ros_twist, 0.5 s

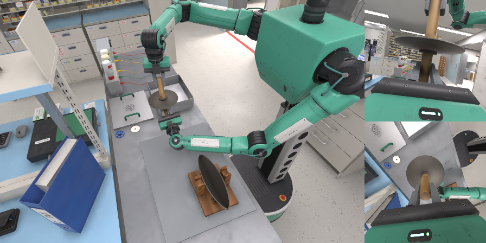R 614 -199 400, -1 0 -100, -95 32 1, 25. L 612 -204 256, 0 -92 38, -100 0 1, 25. Base. Camera 751 574 942, -20 -67 -72, -94 34 -6

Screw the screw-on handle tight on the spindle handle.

right_twist: {linear: {x: 0.000, y: 0.000, z: 0.000}, angular: {x: 0.01, y: 0.00, z: -0.02}}
right_gripper: {position: 0.036}
left_twist: {linear: {x: 0.000, y: 0.000, z: 0.000}, angular: {x: 0.00, y: 0.00, z: 0.00}}
left_gripper: {position: 0.000}
cmd_vel: {linear: {x: 0.000, y: 0.000}, angular: {z: 0.000}}
